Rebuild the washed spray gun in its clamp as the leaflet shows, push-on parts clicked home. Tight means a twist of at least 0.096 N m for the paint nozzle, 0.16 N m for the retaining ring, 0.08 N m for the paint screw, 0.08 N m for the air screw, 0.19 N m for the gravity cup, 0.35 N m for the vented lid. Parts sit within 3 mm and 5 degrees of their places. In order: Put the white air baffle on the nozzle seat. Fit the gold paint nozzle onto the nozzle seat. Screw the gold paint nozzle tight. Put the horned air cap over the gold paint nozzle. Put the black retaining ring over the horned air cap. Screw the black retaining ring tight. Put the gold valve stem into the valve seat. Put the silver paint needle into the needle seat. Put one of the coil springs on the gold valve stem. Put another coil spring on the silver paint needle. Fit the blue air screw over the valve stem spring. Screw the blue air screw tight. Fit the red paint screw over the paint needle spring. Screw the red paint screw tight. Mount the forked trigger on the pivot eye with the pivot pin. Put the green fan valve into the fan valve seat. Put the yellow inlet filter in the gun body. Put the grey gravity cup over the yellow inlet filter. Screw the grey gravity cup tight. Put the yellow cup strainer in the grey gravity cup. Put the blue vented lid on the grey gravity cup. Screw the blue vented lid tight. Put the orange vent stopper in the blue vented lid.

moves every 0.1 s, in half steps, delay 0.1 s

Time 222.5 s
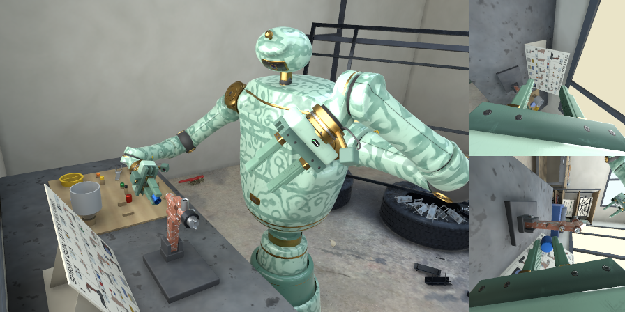C522 R451639495553520418532405498022e461637600 L514570399429571497431430479052e611573413

R529488462470502482500e564556441
R517492482481502490500e542532464
hold
hold
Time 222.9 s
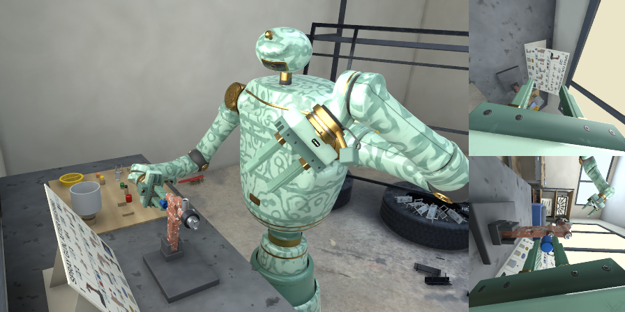C522 R457637488553500415522403514022e471645592 L514570399429571497431430479052e611573413

R500500500500498500500
hold
hold
R502492490e506506486
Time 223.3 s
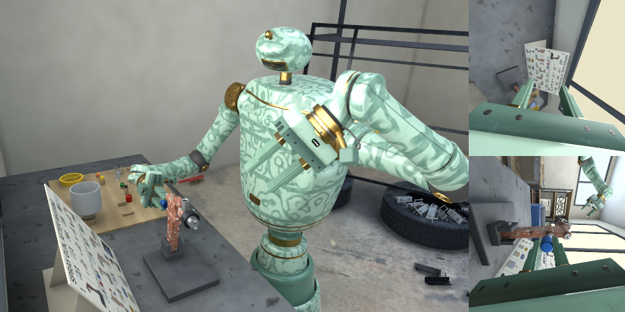C522 R457637488554500416522403514022e470645591 L514570399429571497431430479052e611573412

R502486478499502498500e514510470
R513488468e514510467
R520496465
R519498472
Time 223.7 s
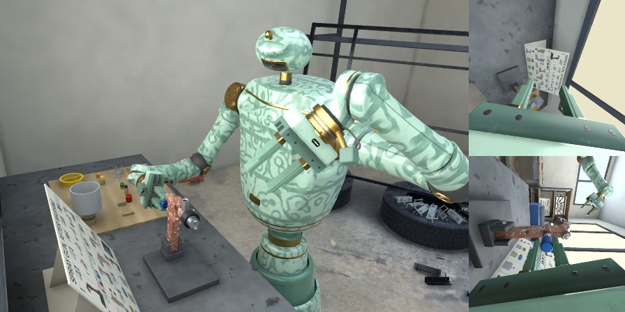C522 R458635482554499416521403515022e473647585 L514570399429571497431430479052e611573412

R513498482
R510500485
R509500486
R510500488
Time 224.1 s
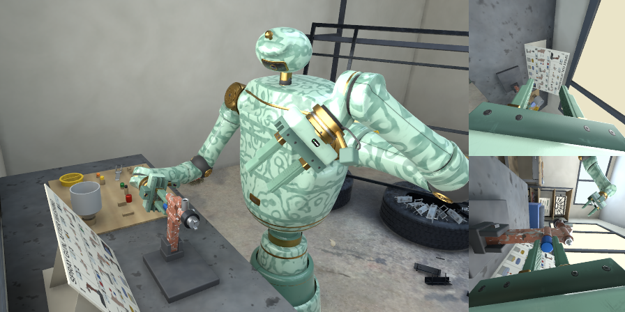C522 R460635479553499415521403515022e474647583 L513570400429571497431430479052e611573412

hold
hold
R505500497
R499500503
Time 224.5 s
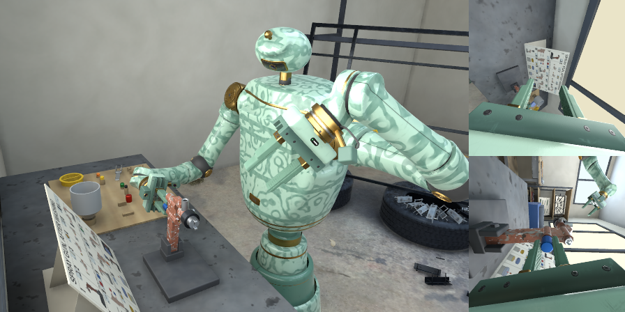C522 R460635479553499415521403515022e474647583 L514570400429571497431430479052e611573413

R499500503
hold
R504500498
R504498495
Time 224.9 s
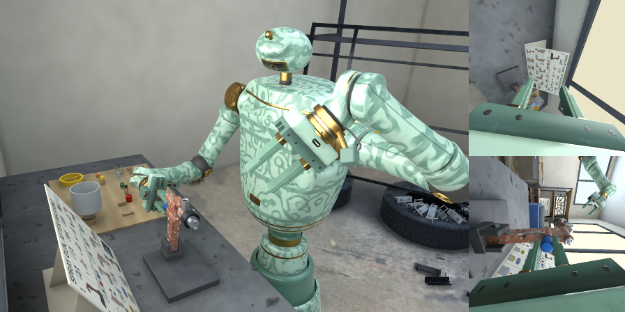C522 R460635479553499415521403515022e473647583 L514570399429571497431430479052e611573412

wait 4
R504498498
hold
R504498500
R504500500
